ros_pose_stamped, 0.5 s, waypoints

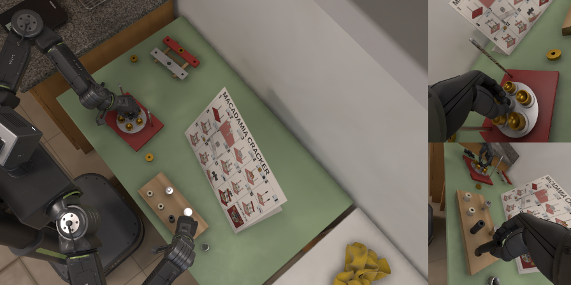R 290 -397 111, 0 0 -100, 78 63 0, 13, tips 13 24 104, 20 48 105, 6 49 106, -8 33 51, -17 33 46. L 422 47 63, 0 0 -100, -86 51 0, 15, tips 12 -24 104, 19 -52 106, 4 -50 106, -9 -36 47, -18 -35 43. Base. Camera 186 -569 1550, 25 21 -94, 74 -67 4
right_pose: {position: {x: 0.2898, y: -0.3974, z: 0.1105}, orientation: {x: 0.431, y: 0.902, z: 0.000, w: 0.000}}
right_gripper: {position: 0.0126}
right_thumb: {thumb_x: 0.0127, thumb_y: 0.0235, thumb_z: 0.1044}
right_index: {index_x: 0.0198, index_y: 0.0480, index_z: 0.1052}
right_middle: {middle_x: 0.0058, middle_y: 0.0494, middle_z: 0.1057}
right_ring: {ring_x: -0.0079, ring_y: 0.0335, ring_z: 0.0508}
right_little: {little_x: -0.0174, little_y: 0.0327, little_z: 0.0459}
left_pose: {position: {x: 0.4221, y: 0.0474, z: 0.0628}, orientation: {x: 0.495, y: -0.869, z: 0.000, w: 0.000}}
left_gripper: {position: 0.0146}
left_thumb: {thumb_x: 0.0121, thumb_y: -0.0235, thumb_z: 0.1043}
left_index: {index_x: 0.0187, index_y: -0.0516, index_z: 0.1061}
left_middle: {middle_x: 0.0043, middle_y: -0.0498, middle_z: 0.1058}
left_ring: {ring_x: -0.0087, ring_y: -0.0361, ring_z: 0.0470}
left_little: {little_x: -0.0183, little_y: -0.0351, little_z: 0.0428}
base: {forward: 0.0000, left: 0.0000, turn_left: 0.000}

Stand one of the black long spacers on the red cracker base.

right_pose: {position: {x: 0.3735, y: -0.3270, z: 0.1792}, orientation: {x: 0.430, y: 0.903, z: 0.000, w: 0.000}}
right_gripper: {position: 0.0000}
right_thumb: {thumb_x: 0.0137, thumb_y: 0.0370, thumb_z: 0.1004}
right_index: {index_x: 0.0188, index_y: 0.0426, index_z: 0.1033}
right_middle: {middle_x: 0.0049, middle_y: 0.0430, middle_z: 0.1027}
right_ring: {ring_x: -0.0088, ring_y: 0.0344, ring_z: 0.0483}
right_little: {little_x: -0.0175, little_y: 0.0337, little_z: 0.0438}
left_pose: {position: {x: 0.4943, y: 0.0718, z: 0.0936}, orientation: {x: 0.585, y: -0.811, z: -0.001, w: 0.001}}
left_gripper: {position: 0.0554}
left_thumb: {thumb_x: 0.0121, thumb_y: -0.0027, thumb_z: 0.1049}
left_index: {index_x: 0.0198, index_y: -0.0743, index_z: 0.1056}
left_middle: {middle_x: 0.0053, middle_y: -0.0740, middle_z: 0.1052}
left_ring: {ring_x: -0.0086, ring_y: -0.0345, ring_z: 0.0525}
left_little: {little_x: -0.0179, little_y: -0.0330, little_z: 0.0465}
